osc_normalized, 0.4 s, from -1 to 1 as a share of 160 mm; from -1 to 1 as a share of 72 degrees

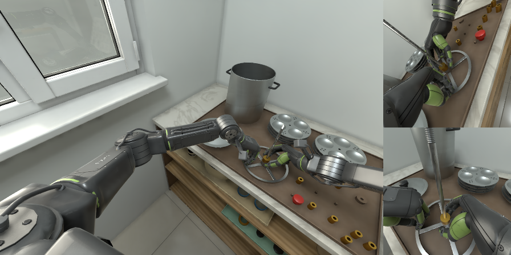R 576 -93 902, -5 62 -78, 100 0 -6, 36, tips 14 21 124, 24 72 126, 6 72 125, -10 40 65, -22 39 59. L 547 -14 889, 1 0 -100, -56 83 -1, 0, tips 14 -44 122, 26 -47 123, 6 -53 124, -10 -43 56, -22 -42 51. Base. Camera 100 31 1439, 67 29 -68, 40 -92 0

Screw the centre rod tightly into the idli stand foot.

[0.018, -0.006, 0.012, 0.003, -0.005, 0.208, 0.24, 0.000, 0.000, 0.000, 0.000, 0.000, 0.000, 0.000, 0.000, 0.000, 0.000, 0.000, 0.000, 0.000, 0.000, 0.000, 0.001, 0.006, -0.001, 0.000, 0.000, 0.000, 1.00, 0.000, 0.000, 0.000, 0.000, 0.000, 0.000, 0.000, 0.000, 0.000, 0.000, 0.000, 0.000, 0.000, 0.000, 0.000, 0.000, 0.000, 0.000]
